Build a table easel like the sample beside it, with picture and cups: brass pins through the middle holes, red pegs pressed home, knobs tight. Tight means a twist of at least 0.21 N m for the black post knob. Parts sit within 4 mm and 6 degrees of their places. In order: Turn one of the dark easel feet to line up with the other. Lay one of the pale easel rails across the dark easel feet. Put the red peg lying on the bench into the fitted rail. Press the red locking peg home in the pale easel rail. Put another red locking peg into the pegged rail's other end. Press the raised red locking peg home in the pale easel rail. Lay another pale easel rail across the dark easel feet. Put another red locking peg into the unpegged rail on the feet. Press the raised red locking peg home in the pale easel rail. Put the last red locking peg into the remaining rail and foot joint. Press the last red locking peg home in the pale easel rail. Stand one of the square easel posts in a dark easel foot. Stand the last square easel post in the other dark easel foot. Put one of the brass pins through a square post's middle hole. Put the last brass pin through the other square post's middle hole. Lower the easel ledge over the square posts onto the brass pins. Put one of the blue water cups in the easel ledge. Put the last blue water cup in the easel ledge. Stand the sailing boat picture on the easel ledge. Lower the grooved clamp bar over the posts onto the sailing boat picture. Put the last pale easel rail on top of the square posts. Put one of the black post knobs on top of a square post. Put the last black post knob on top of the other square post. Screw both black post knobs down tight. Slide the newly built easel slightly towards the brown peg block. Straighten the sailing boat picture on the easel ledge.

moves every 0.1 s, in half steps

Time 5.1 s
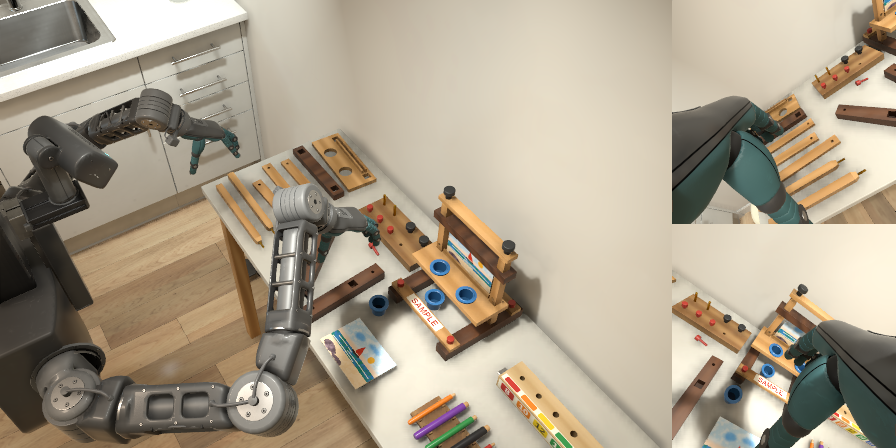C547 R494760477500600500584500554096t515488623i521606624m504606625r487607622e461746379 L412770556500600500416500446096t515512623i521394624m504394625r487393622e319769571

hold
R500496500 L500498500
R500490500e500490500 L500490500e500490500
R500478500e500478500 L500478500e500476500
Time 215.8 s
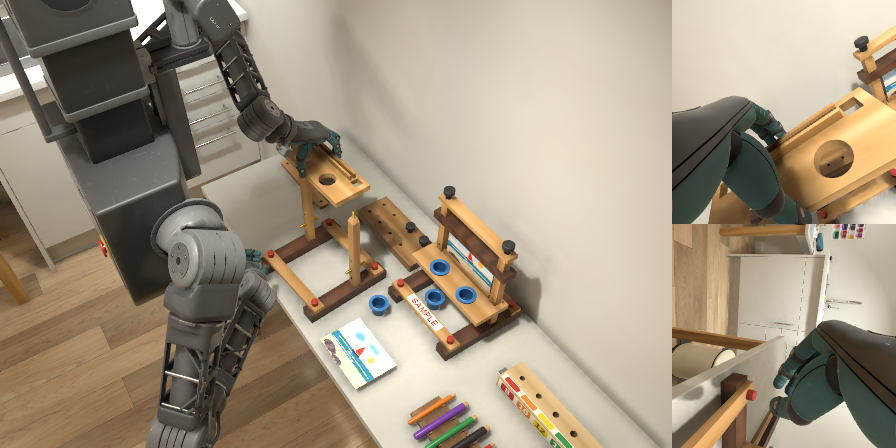C547 R440813507539557573412500547010t515534624i521559625m504559626r488560622e422771377 L478756534509599508421512440080t515501624i524406625m506406626r490457556e414691595

L489530436500498500500
L494530466
L498520487
L500510500
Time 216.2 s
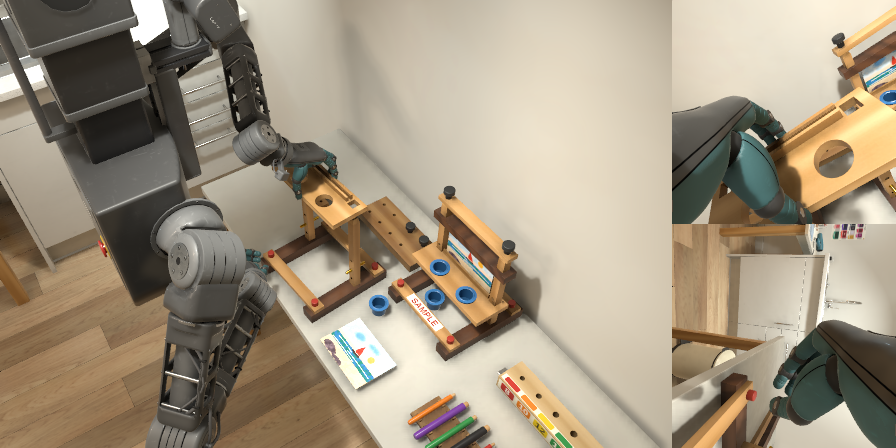C547 R440813507539557573412500547010t515534624i521559625m504559626r488560622e422771377 L477762525509599508422512439080t515501624i524406625m506406626r490457556e423694589

L500504500
hold
hold
hold
L501506503
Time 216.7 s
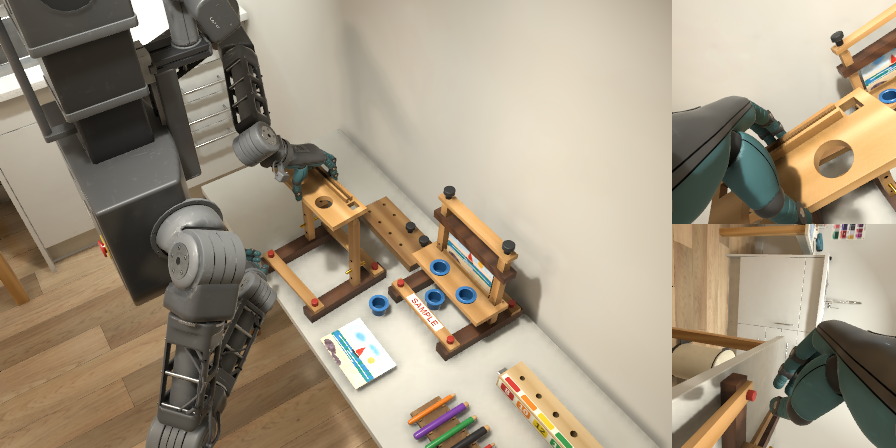C547 R440813507539557573412500547010t515534624i521559625m504559626r488560622e422771377 L476763525509599508421512439080t515501624i524406625m506406626r490457556e423694589

L501514503
L501524503
L500526500
L501528498
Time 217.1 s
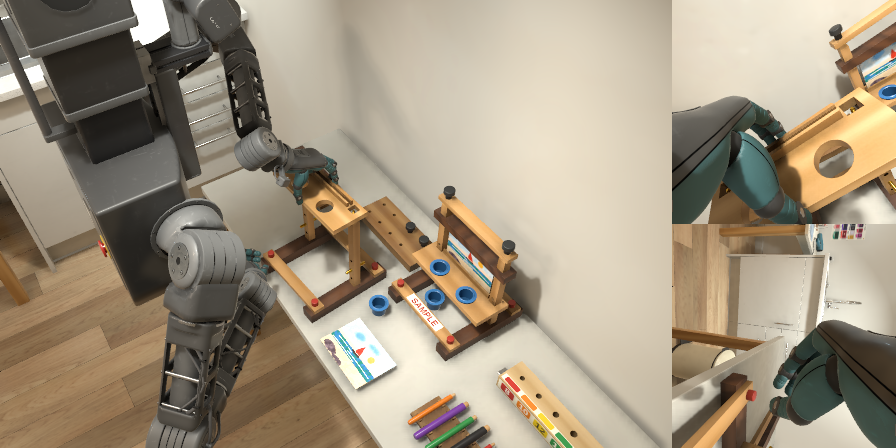C547 R440813507539557573412500547010t515534624i521559625m504559626r488560622e422771377 L477767526509599508421512439080t515501624i524406625m506406626r490457556e424696589

L500530500t502479501i500511501
L500528500
L500530500
L500542500
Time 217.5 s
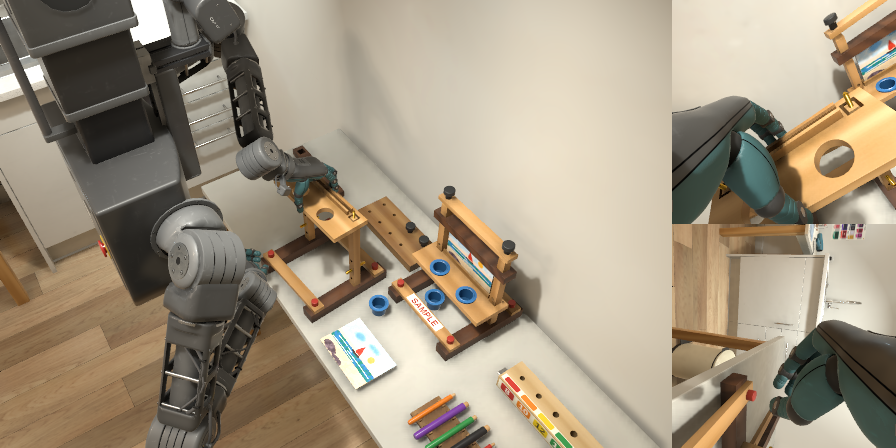C547 R440813507539557573412500547010t515534624i521559625m504559626r488560622e422771377 L477774526509599508421512439080t516501625i524406626m506406626r490457556e425699589

L500556500
L500566500
L500568500
L499568502
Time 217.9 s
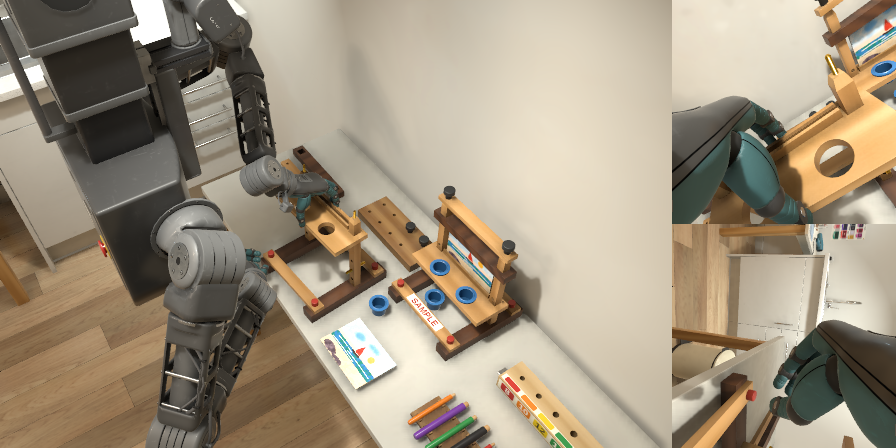C547 R440813507539557573412500547010t515534624i521559625m504559626r488560622e422771377 L477787526509599508421512439080t516501625i524406626m506406626r490457556e428707587

L500568500
L500568500
L498566499
L498566499
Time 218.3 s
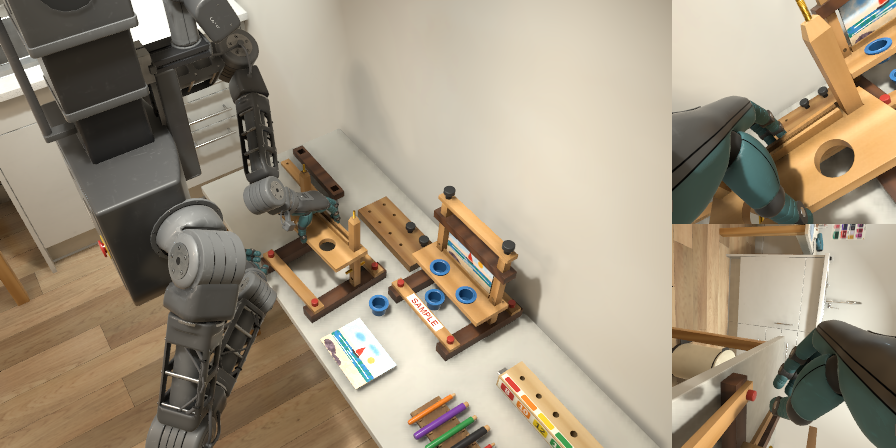C547 R440813507539557573412500547010t515534624i521559625m504559626r488560622e422771377 L476802526509599508421512439080t516501625i524406626m506406626r490457556e430715584

L500566500t500478501
L500554500
L500538500
L499522502
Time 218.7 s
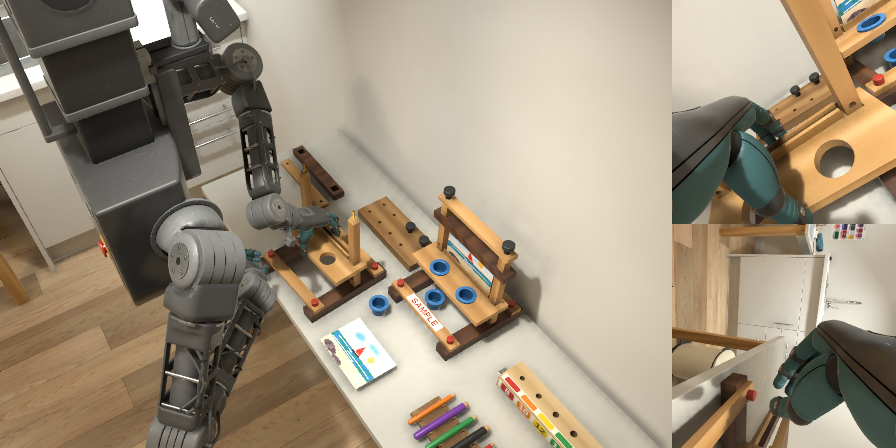C547 R440813507539557573412500547010t515534624i521559625m504559626r488560622e422771377 L476814526509599508421512439080t516501625i524406626m506406626r490457556e431722581

L502510501
L500504500
hold
hold
